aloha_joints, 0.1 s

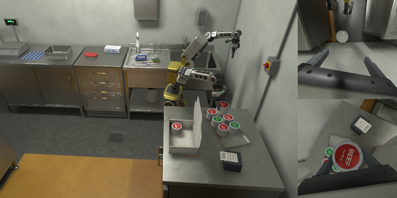R joints -10 134 -5 50 -43 79 0, 415 -634 339, 39 -20 -90, -52 -86 -4, 83. L joints 149 21 -135 60 143 -106 24, 461 214 361, 0 0 -100, 0 100 0, 110. Torso joints 386. Base. Camera 308 -1984 1308, -25 77 -59, 95 31 0
[2.602, 0.366, -2.352, 1.047, 2.493, -1.851, 0.425, 1.00, -0.181, 2.340, -0.084, 0.870, -0.753, 1.379, 0.000, 0.75, 0.386, 0.000, 0.000, 0.000]

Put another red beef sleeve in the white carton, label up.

[2.603, 0.367, -2.352, 1.049, 2.493, -1.850, 0.425, 1.00, -0.081, 2.362, -0.115, 0.773, -0.766, 1.516, -0.074, 0.72, 0.386, 0.000, 0.000, 0.000]
